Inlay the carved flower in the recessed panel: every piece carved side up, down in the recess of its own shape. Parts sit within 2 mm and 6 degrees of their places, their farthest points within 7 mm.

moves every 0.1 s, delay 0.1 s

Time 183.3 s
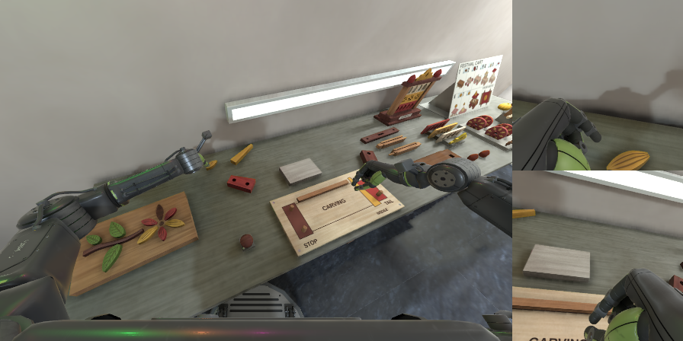C549 R584617335463593498496500600000t515538624i516556626m506543574r490540566l479539560e632570241 L443634377525587542582503444023t515479625i515427626m506456575r490460566l478461560e397587289 E500549

L510508512
L510511514
L508514511e514504508
L504515505e510504505
L501513502e506504501
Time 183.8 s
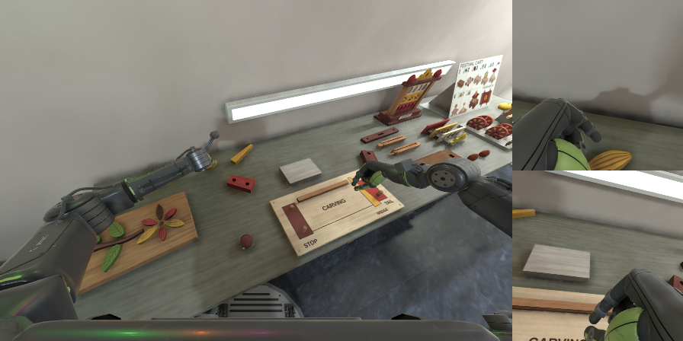C549 R584617335463593498496500600000t515538624i516556626m506543574r490540566l479539560e632570241 L448640384525587542582503443023t515479625i515427626m506456575r490460566l478461560e404589293 E500549

L499510499
L499505499
hold
hold
hold
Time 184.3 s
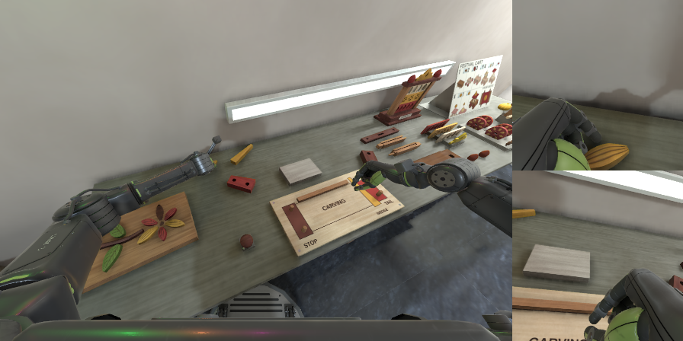C549 R584617335463593498496500600000t515538624i516556626m506543574r490540566l479539560e632570241 L448645384525587542582503443023t515479625i515427626m506456575r490460566l478461560e406591293 E500549

Lt500493500i500506500
hold
Lt500494500i500506500
Lt500495500i500506500
Lt500495500i500506500
Lt500499499i500503499
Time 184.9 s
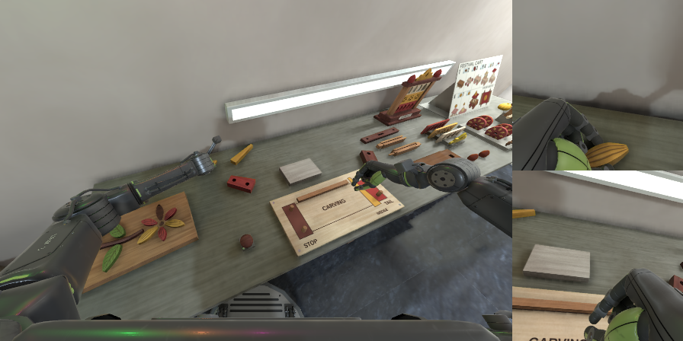C549 R584617335463593498496500600000t515538624i516556626m506543574r490540566l479539560e632570241 L448645384525587542582503443012t515472625i515434626m506456575r490460566l478461560e406591293 E500549

Lt501493498i502508498m500500498r500500499l500500499
Lt501486495i502514495m500500497r500500497l501500497
Lt502482494i503517494m500500497
Lm500500497r500500497l501499497
Lt502482495m500500497r500500497
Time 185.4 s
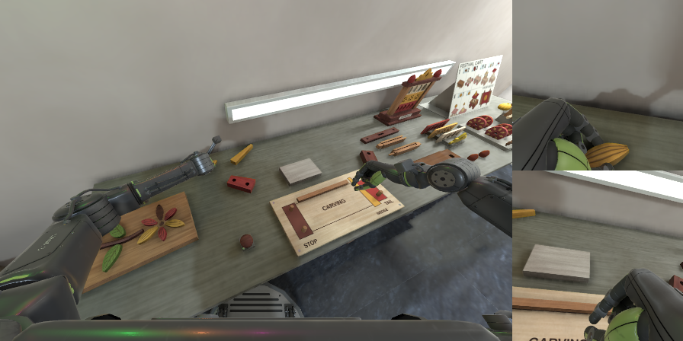C549 R584617335463593498496500600000t515538624i516556626m506543574r490540566l479539560e632570241 L448645384525587542582503443010t515471624i516436625m506456572r490460563l479461557e406591293 E500549

Lm500500497r500500497l500500498
Lt502483495m500500497r500500497l500500498
hold
Lm500500497r500499497l500499498
L499494499
L499484499m500500497l500499498
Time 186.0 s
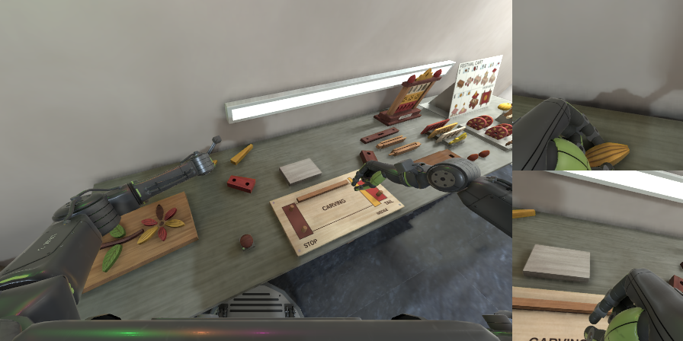C549 R584617335463593498496500600000t515538624i516556626m507543574r490540566l479539560e632570241 L448645384525587542582503443010t515471624i516436625m507456566r490459558l479459553e406591293 E500549

L498472498500501500500r499499499l500499498
L497463495500504500500
L494463490500509500500m500499498r500499499e477482493
L490473484500514500500e469482485
L487484482500517499500e468485479
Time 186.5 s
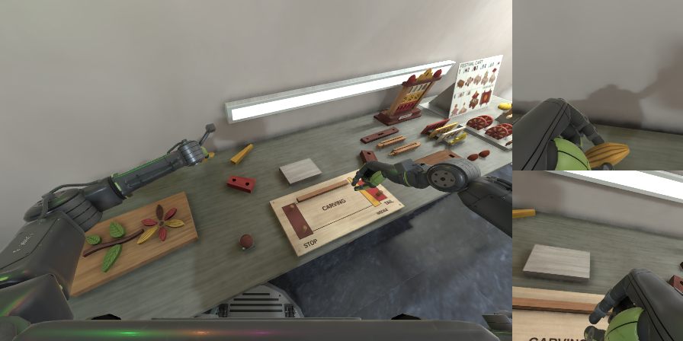C549 R584617335462593498496500600000t515538624i516556626m507543574r490540566l479539560e632570241 L447629381529587539577504436010t515471624i516436625m507455563r490458556l478458551e399585292 E500549

L487493481500518499500r500499499e470488476
L487496482500519499500e473488476
L488499482500519500500e476488476
L488499482501518500500
L488499481500518499500
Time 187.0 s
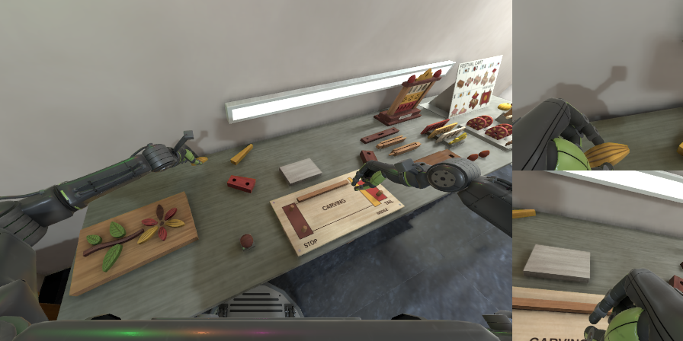C549 R584617335463593498496500600000t515538624i516556626m506543574r490540566l479539560e632571241 L441626371541587527550503413010t515471624i516436625m507455562r490457556l478458551e384578280 E500549

L488499481499519499500
L488499482500519500500
L488499482500518500500
L488499482500518500500
L488499482500518500500
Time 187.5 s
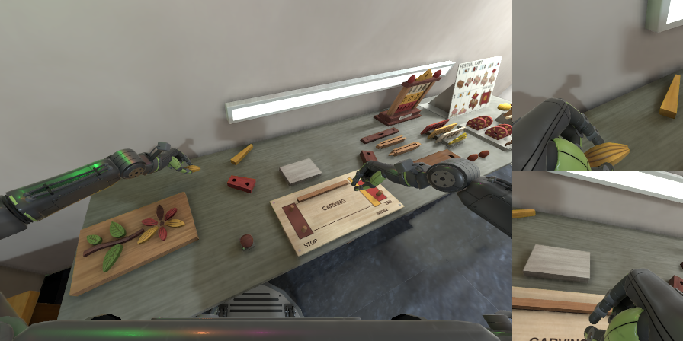C549 R584617335463593498496500600000t515538624i516556626m506543574r490540566l479539560e632571241 L435626361549587510517502402010t515471624i516436625m507455562r490457556l478458551e375570269 E500549

L489499482500518500500
L489499482500519500500
L489499482500519500500t503483495
L490498481500519500500
L490498481500519500500
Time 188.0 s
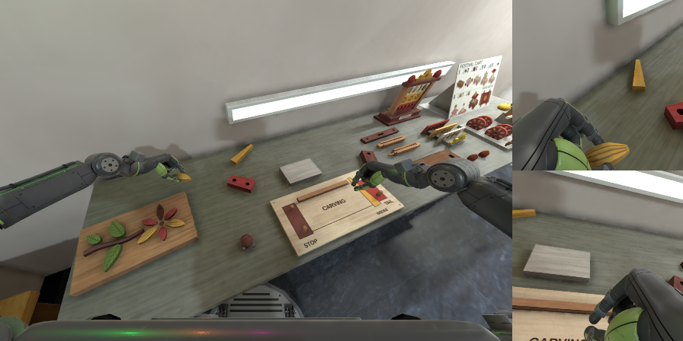C549 R584617335463593498496500600000t515538624i516556626m506543574r490540566l479539560e632571241 L428627350549587493483502401010t516471624i516436625m507455562r490457556l478458551e371566262 E500549

L490499482500519500500
L491499482500519500500
L491499482500519500500
L490499482500519500500
L490499481500519500500
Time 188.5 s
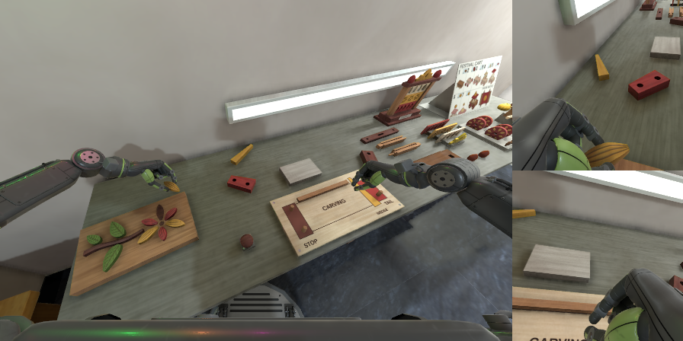C549 R584617335463593498496500600000t515538624i516556626m506543574r490540566l479539560e632571241 L422626340544587476450502414011t516471624i516436625m507455562r490457556l478458551e371568260 E500549

L490499481500518500500
L490500482500518500500
L490500482500518501500e502499507
L491500482499518501500e502498506
L492501483499517500500
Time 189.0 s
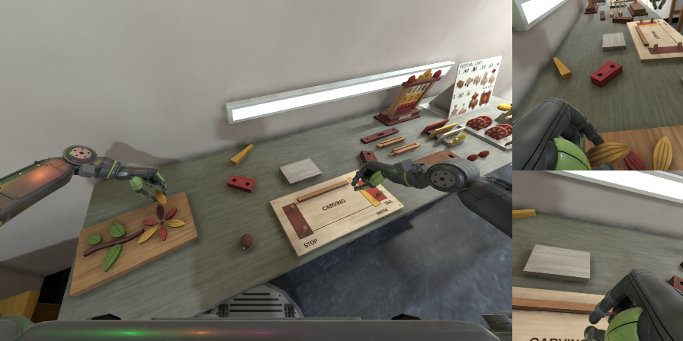C549 R585617335463593498496500600000t515538624i516556626m507543574r490540566l479539560e632571241 L416627329533587463423501436011t516471624i516436625m507455562r490457556l478458551e372568262 E500549

L493509486500514500500
L495517490500509500500
L497521494500505500500
L499518497500503501500
L500511499
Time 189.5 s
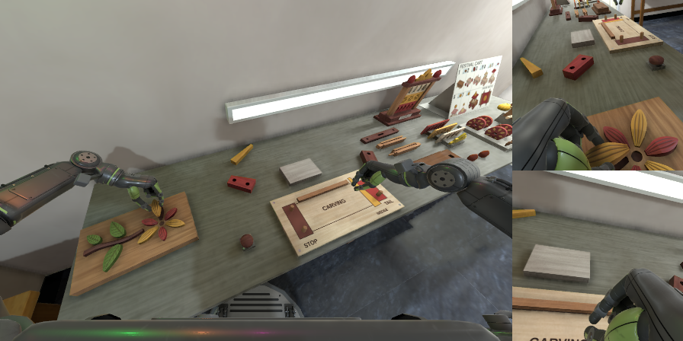C549 R584617335463593498496500600000t515538624i516556626m506543574r490540566l479539560e632571241 L413634324525586457412502452011t516471624i516436625m507455562r490457556l478458551e373571264 E500549

hold
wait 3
L500499500
hold
L501499500
hold
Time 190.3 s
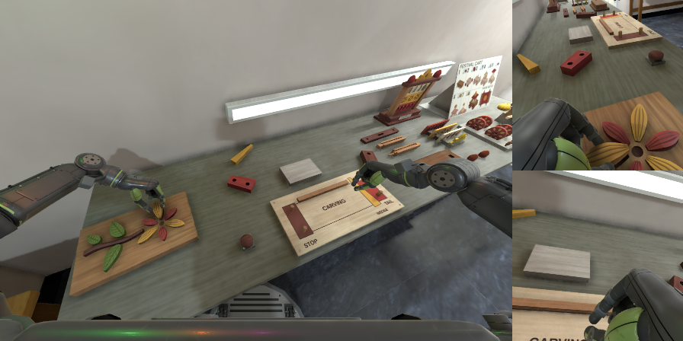C549 R584617335463593498496500600000t515538624i516556626m506543574r490540566l479539560e632571241 L413636324524587456412501453011t516471624i516436625m507455562r490457556l478458551e374572265 E500549

hold
hold
L500501499501501499500
L500503499502503499500
L500504499
hold
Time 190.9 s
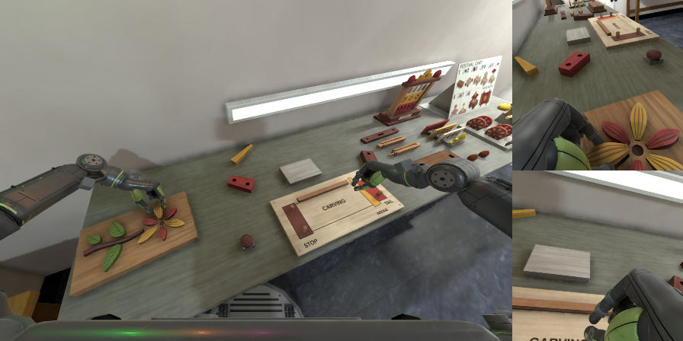C549 R584617335463593498496500600000t515538624i516556626m506543574r490540566l479539560e632571241 L413637324524587457411502455011t516471624i516436625m507455562r490457556l478458551e374573266 E500549

L499501499
hold
L500499499
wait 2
L500500499
L500501499
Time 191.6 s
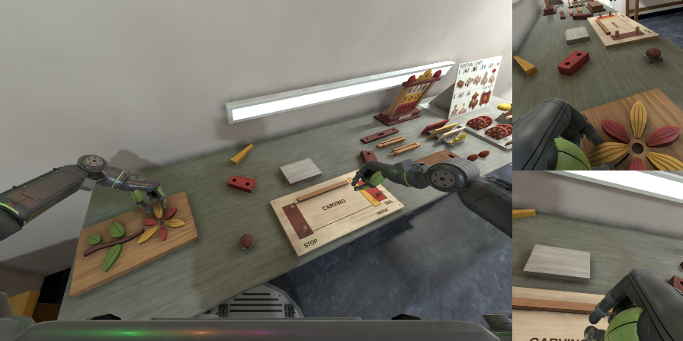C549 R584617335463593498496500600000t515538624i516556626m506543574r490540566l479539560e632571241 L413638324524587457411502455011t516471624i516436625m507455562r490457556l478458551e374573266 E500549

L500503499
L500504499
L500504499
L500503499
L500503499
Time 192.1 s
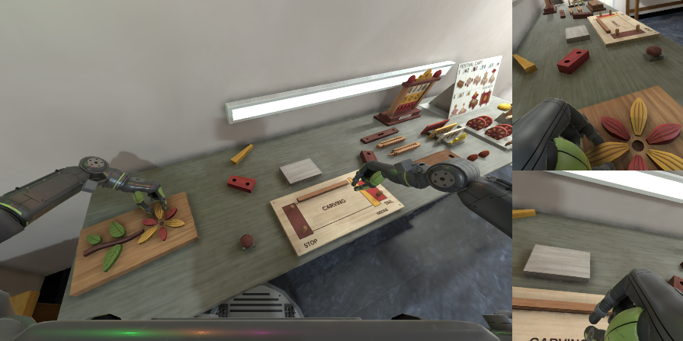C549 R584617335463593498496500600000t515538624i516556626m506543574r490540566l479539560e632571241 L413640324524587457411502455010t517471624i516436625m507455562r490457556l478458551e375574266 E500549

hold
hold
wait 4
L500500499t500491498i501508498
L500499499t499500500i500501500
L500497499501500500500t500502500i500498500
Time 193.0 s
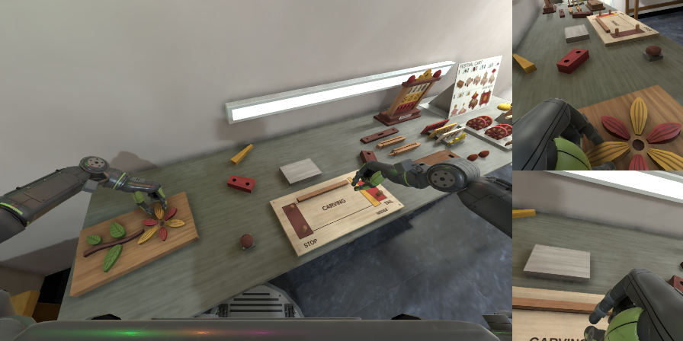C549 R584617335463593498496500600000t515538624i516556626m507543574r490540566l479539560e632571241 L413640324524587457411502455011t517471624i516435625m507455562r490457556l478458551e375574266 E500549

L500494499t500503500i500498500
L500489500
L500486500
L500491499t500501500i500499500m500501504r500500503l500501503
Lt499501500m500501506r500501503
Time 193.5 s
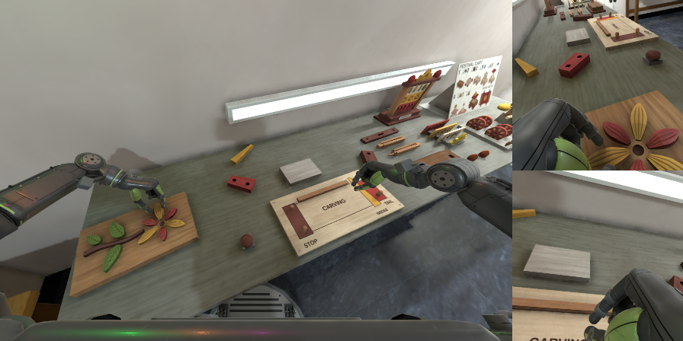C549 R584617335463593498496500600000t515538624i516556626m506543574r490540566l479539560e632571241 L413635324524587458411502455015t517474624i516433626m507455562r490457556l478458551e374573265 E500549

L501499499t498501500i499499500m500500506r500502507l501502506
Li499499500m500500506r500501504l500501503
L500499499t498495500i499505500m500500506r500501506l501501505
L500499498500500498500
L500499497501500496500t500496500i500506500
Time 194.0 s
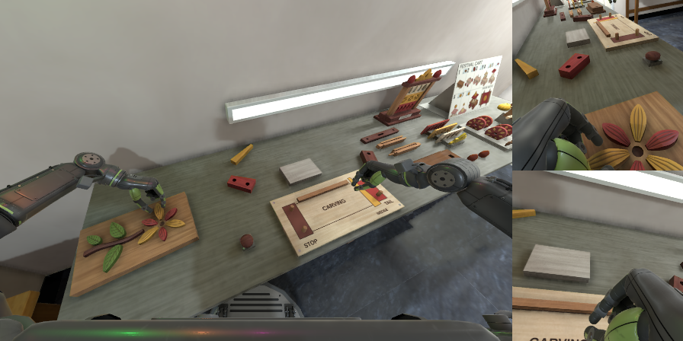C549 R584617335463593498496500600000t515538624i516556626m506543574r490540566l479539560e632571241 L413635323524587458411503455013t515473624i515434626m507456573r490460564l479461558e374572265 E500549

L501499497502500496500t501496500i501506500
L501500497502500496500i501506500
L501499496502500495500t500496500i501505500
L500499496501500495500t500496500
L500500497501500496500t500496500
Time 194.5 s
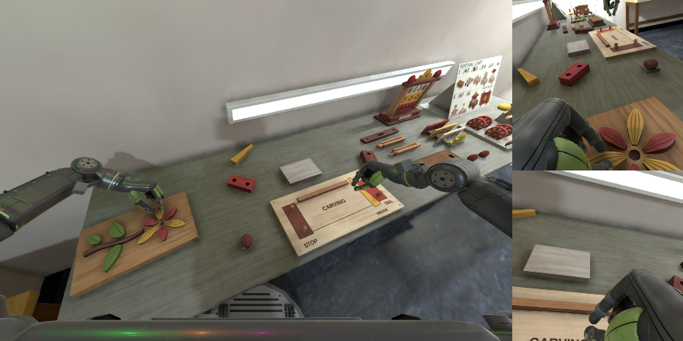C549 R584617335463593498496500600000t515538624i516556626m507543574r490540566l479539560e632571241 L414635322531586460411512455003t515467624i516443626m507456574r490460566l479461559e373573263 E500549

L501500497502500496500t500499500i500502500
L501501497t500496499i500506498
L501503499t500498500i500500499
L501507499i500498500
L501510498e501501503
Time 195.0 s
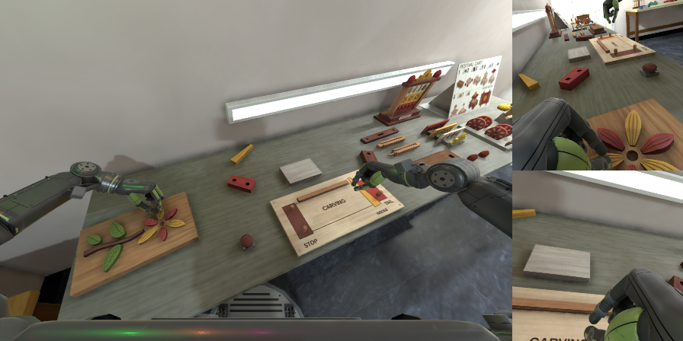C549 R584617335463593498496500600000t515538624i516556626m506543574r490540566l479539560e632571241 L415636321535585462412517456000t516462624i516446625m507456574r490460566l479461559e373574262 E500549

L501513497t498501501
L502517496
L503517496t495504501
L505515496t493507502
L505505496t491508502
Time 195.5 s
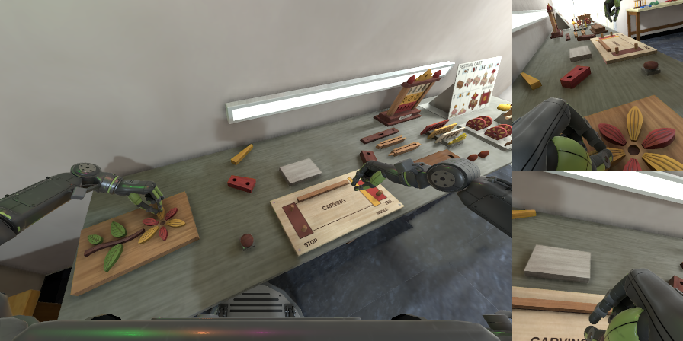C549 R584617336463593498496500600000t515538624i516556626m506543574r490540566l479539560e632571242 L413637322536586463412517455000t520457623i516444625m507456574r490460566l479461559e373574264 E500549

L504494498t492507502
L500486506t496500500i500505499m500500499r500500499l500500499
L495482513t499502500i499500500m500500501r500500501l500500501
L496487509t501500500i500499500r500500501
hold
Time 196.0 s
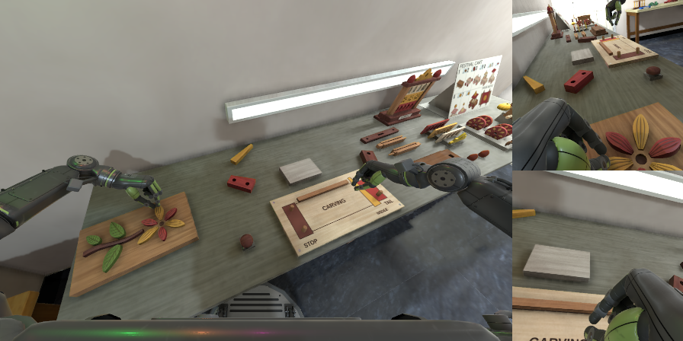C549 R584617335463593498496500600000t515538624i516556626m507543574r490540566l479539560e632570241 L413632325535585462412516456000t514462624i516446625m507456574r490460566l479461560e374573264 E500549

hold
Ll500500499
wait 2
L505491498500501500500t501513500i499487500
L511483496501502501500t501525500i499475500
L525485492504505503500
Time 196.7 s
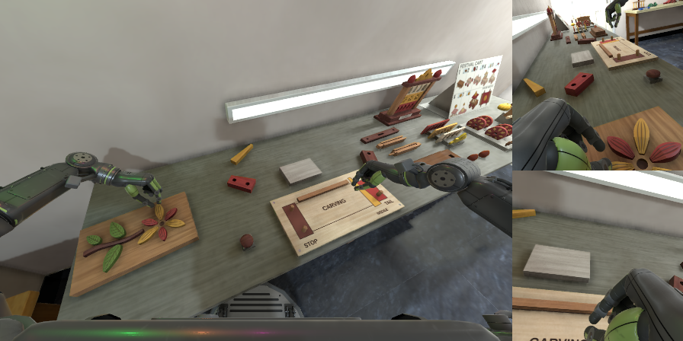C549 R585617335463593498496500600000t515538624i516556626m506543574r490540566l479539560e632570241 L415629325535585461411516457008t515469624i516437625m507456575r490460566l479461559e374572264 E500549

L538492488506507505500
L547496485507509505500e498494498
L551498484508510505500
L552498483508510505500
L552499483508510504500
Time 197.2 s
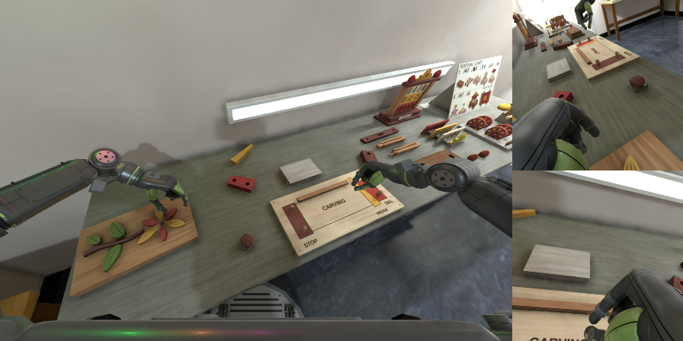C549 R584617335463593498496500600000t515538624i516556626m506543574r490540566l479539560e632571241 L437626318521593468404512473035t515487624i515419625m507456575r490460566l479461559e372569263 E500549

L552499483509510504500
L552499483509510504500
L551499483509510503500e513506523
L551499483509510503500
L551499483510510502500
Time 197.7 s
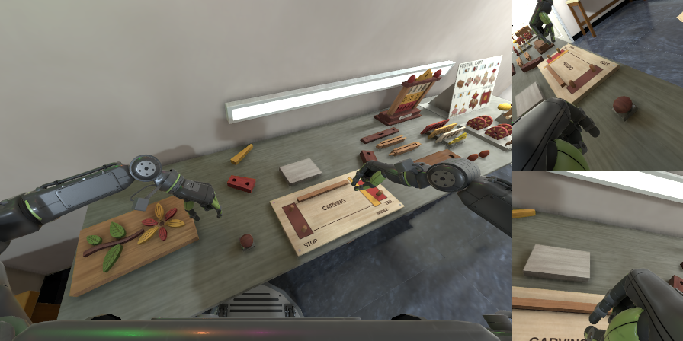C549 R584617335463593498496500600000t515538624i516556626m506543574r490540566l479539560e632570241 L465626309508598482400507494035t515488624i515419625m507456575r490460566l479461559e377573272 E500549

L550499483510510502500
L547501483509510502500
L542503485508509501500
L529509490506506500500
L515513494
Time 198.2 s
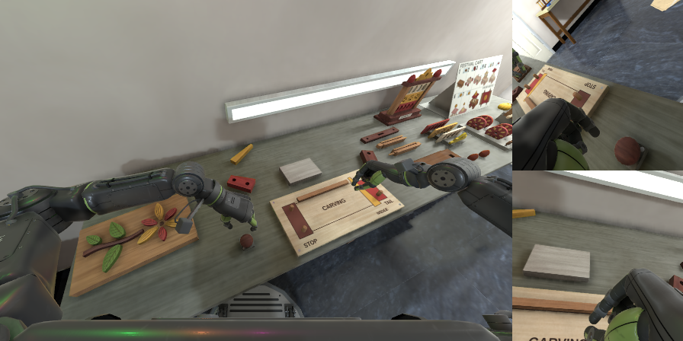C549 R584617335463593498496500600000t515538624i516556626m507543574r490540566l479539560e631570241 L491627301503600497401503513035t515488624i515419625m507456575r490460566l479461559e391579288 E500549

L504510497501501499500
L500503499
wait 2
L499499499
hold
L498499499
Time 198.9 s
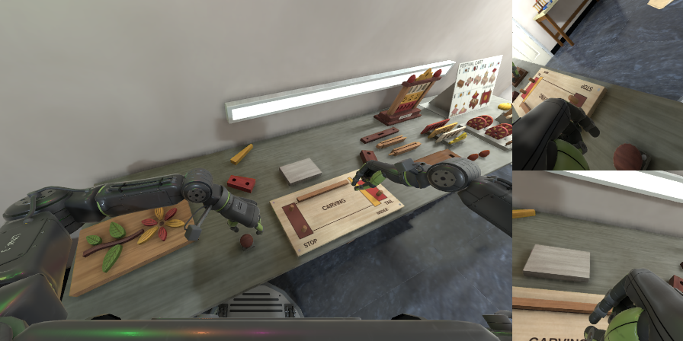C549 R584617335463593498496500600000t515538624i516556626m506543574r490540566l479539560e632570241 L493631301503600499401504515035t515488624i515419625m507456575r490460566l479461559e395582290 E500549

L497500499
hold
hold
hold
L499501497500498500500
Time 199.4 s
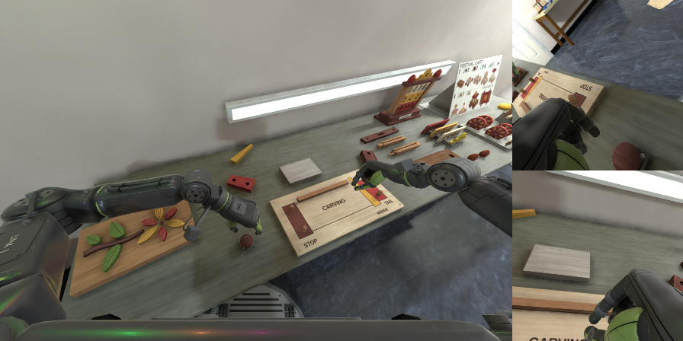C549 R584617335463593498496500600000t515538624i516556626m507543574r490540566l479539560e632570241 L493631301503600499401504515035t515488624i515419625m507456575r490460566l479461559e394582290 E500549

L499504495500495500500e498499498
L499509493500493500500
L498512492501493500500
L498515493501495500500
L499516496500497500500
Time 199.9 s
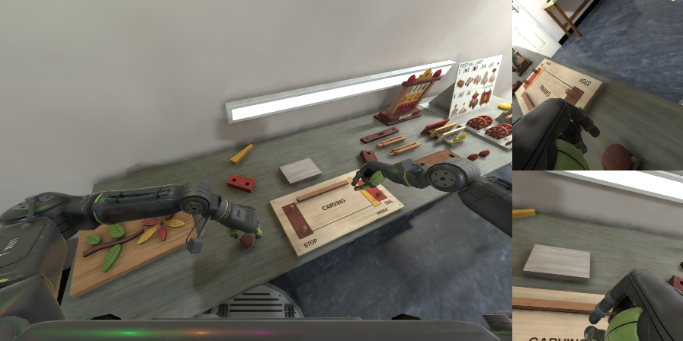C549 R584617335463593498496500600000t515538624i516556626m507543574r490540566l479539560e632570241 L493636298503600500400503505035t515488624i515419625m507456575r490460566l479461559e393583288 E500549

L499514499500498500500
L499510500
L499505499
hold
hold
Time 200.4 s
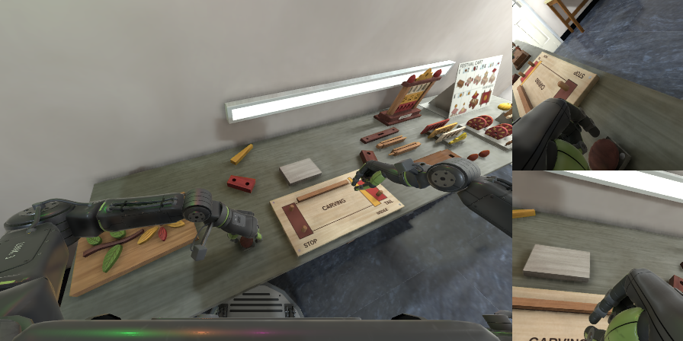C549 R584617335463593498496500600000t515538624i516556626m506543574r490540566l479539560e632570241 L492642297503600500400503503035t515488624i515419625m507456575r490460566l479461559e393587286 E500549

hold
Lt500494500i500505500
hold
Lt500494500i500505500
Lt500496500i500505500
Lt500497500i500505500
Lt500497500i500504500
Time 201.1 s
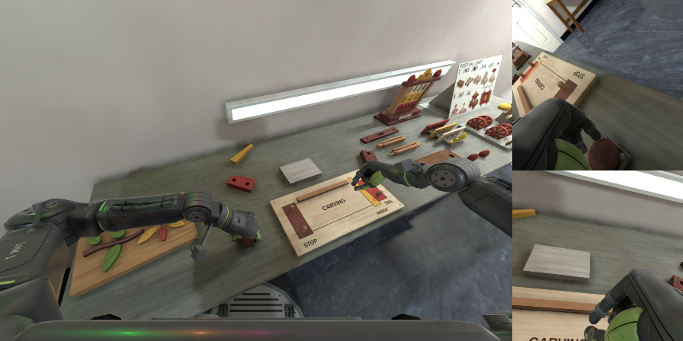C549 R584617335463593498496500600000t515538624i516556626m506543574r490540566l479539560e632570241 L493641297503600500400503503025t515481624i515425625m507456575r490460566l479461559e393587286 E500549

Lm500500499
Lt500491498i501508498m500500497r500500498l500500498
Lt501485497i502515497r500500497
Lt501484496i502516496m500500497l501500497
Lt501483496i502517496m500500497r500500497
Lm500500497r500500497l501499498
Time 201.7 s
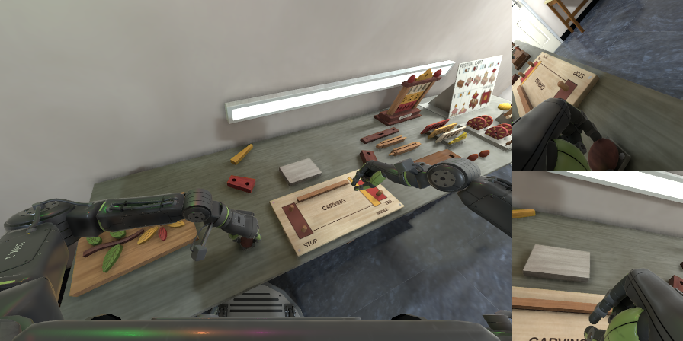C549 R584617335463593498496500600000t515538624i516556626m506543574r490540566l479539560e632570241 L493641297503600500400503503022t516479624i516428625m507456571r490460564l479461557e393587286 E500549

Lm500500497l501499498
Lm500500497r500500497l500500498
Lm500500497l500500498
L499494499m500500497r499500497l500500498
L499485499
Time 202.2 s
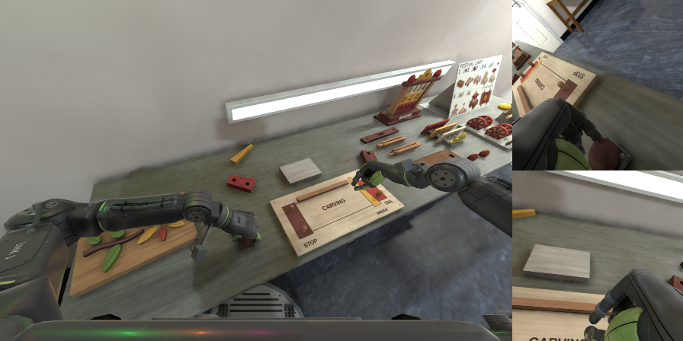C549 R584617335463593498496500600000t515538624i516556626m506543574r490540566l479539560e632570241 L492641297503600500400503503022t516479624i516428625m507456566r491460559l479460553e393587286 E500549

L495476500500499500500m500499497r500499498l500499498
L488468502500498500500
L476470504500496500500
L462479506500492500500r499499499l500499499
L453488507500490500500
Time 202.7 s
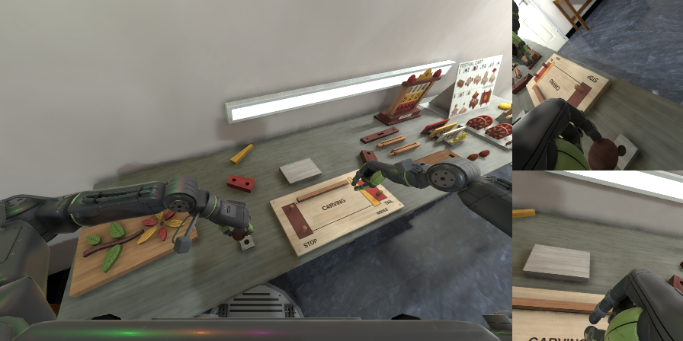C549 R584617335462593498496500600000t515538624i516556626m506543574r490540566l479539560e631570241 L485628299503600500400503498022t516479624i516428625m507455563r490459557l479459551e387579284 E500549

L449495508500490500500
L449498509500490500500r500498499
L450499510500490500500
L450500510500490500500
L449500509500490500500
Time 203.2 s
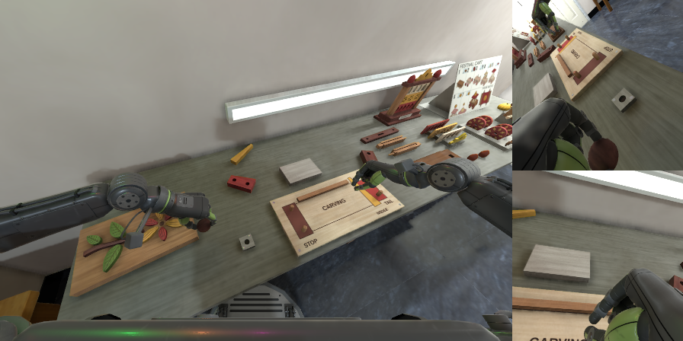C549 R584617335463593498496500600000t515538624i516556626m506543574r490540566l479539560e632570241 L458626304503600501402503478022t516479624i516428625m507455563r490457556l478458550e371568261 E500549

L449499509500490501500
L450499509500490501500
L451500509500490500500
L454500509500490500500
L461504507500492500500
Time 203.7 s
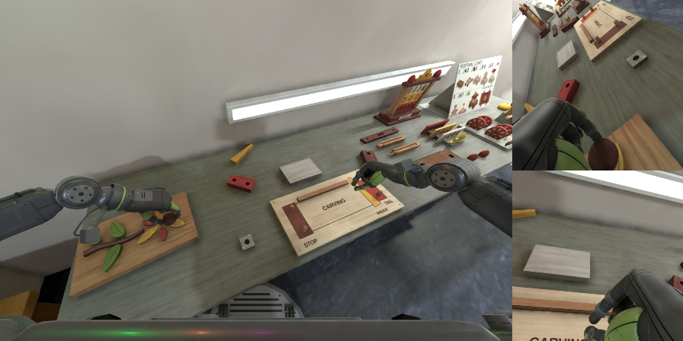C549 R584617335463593498496500600000t515538624i516556626m506543574r490540566l479539560e632570241 L430626309503600501409503459022t516479624i516428625m507455563r490457556l478458550e366557243 E500549

L471511505500494501500
L483515503500496501500
L493515502
L499511500
hold
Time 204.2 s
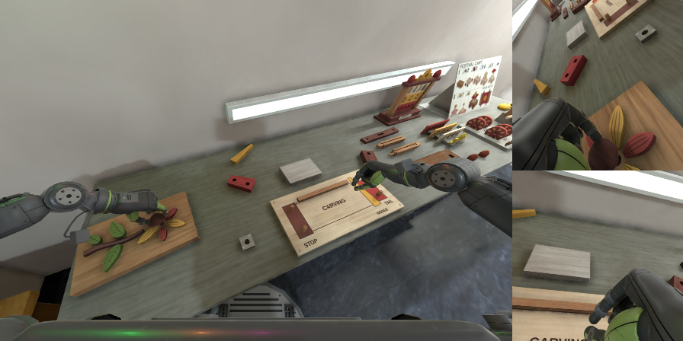C549 R584617335463593498496500600000t515538624i516556626m507543574r490540566l479539560e632570241 L419633312502600501412503452022t516479624i516428625m507455563r490457556l478458550e366555239 E500549

L501500500
hold
hold
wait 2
L501499501
hold
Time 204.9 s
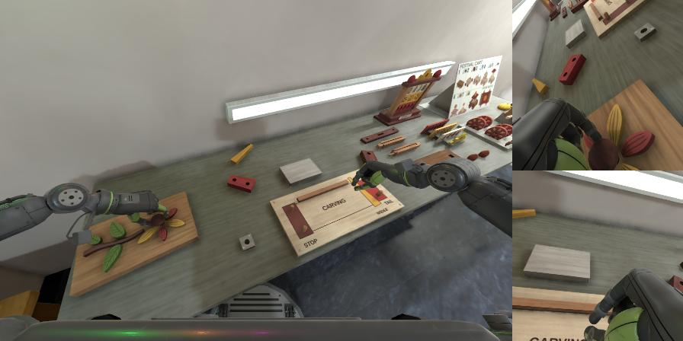C549 R584617335463593498496500600000t515538624i516556626m506543574r490540566l479539560e632570241 L419633312502600502412502452022t516479624i516428625m507455563r490457556l478458550e366556240 E500549

L501499500
hold
hold
L500502500
L500504500501500500500
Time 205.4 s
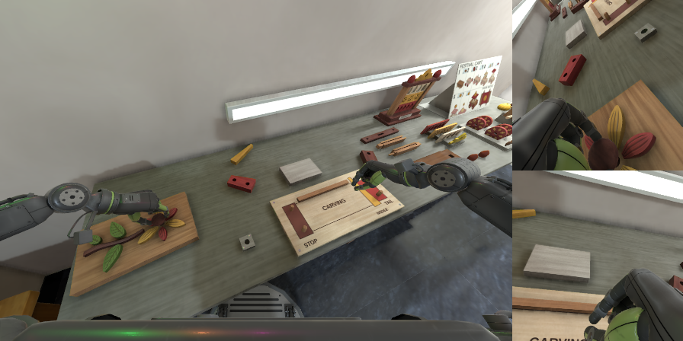C549 R584617335463593498496500600000t515538624i516556626m506543574r490540566l479539560e632570241 L420633312502600502412503452022t516479624i516428625m507455563r490457556l478458550e366556240 E500549

L500504499
L500503499
hold
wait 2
L499500500
L499502500
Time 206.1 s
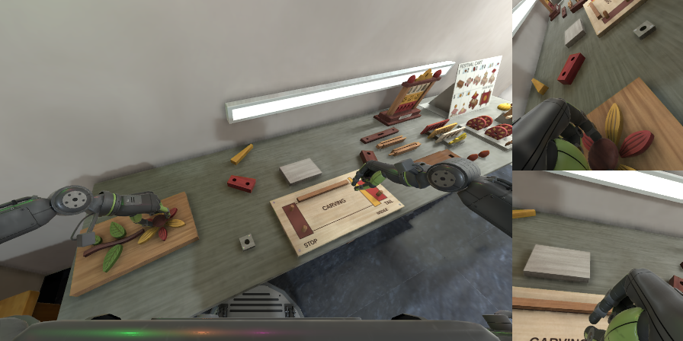C549 R584617335463593498496500600000t515538624i516556626m507543574r490540566l479539560e632570241 L420635312502600502412503452022t516479624i516428625m507455563r490457556l478458550e366556240 E500549

L500504500
L500504500
L500504499
hold
L499504500
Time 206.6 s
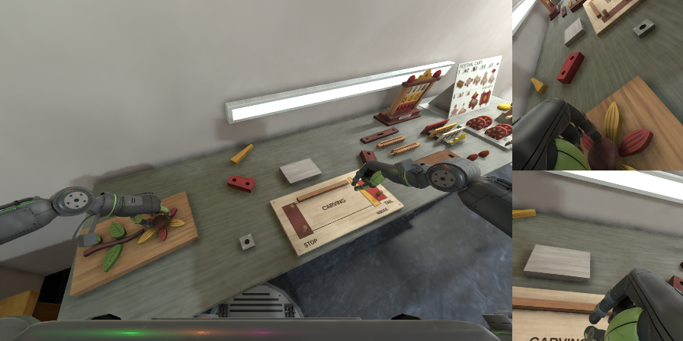C549 R584617335463593498496500600000t515538624i516556626m506543574r490540566l479539560e632571241 L419636312502600503412503452022t516479624i516429625m507455563r490457556l478458550e366557241 E500549

hold
hold
L500502500t501487498i501512498
L500500500t500496499i500504499
L500498500t500501500i500499500
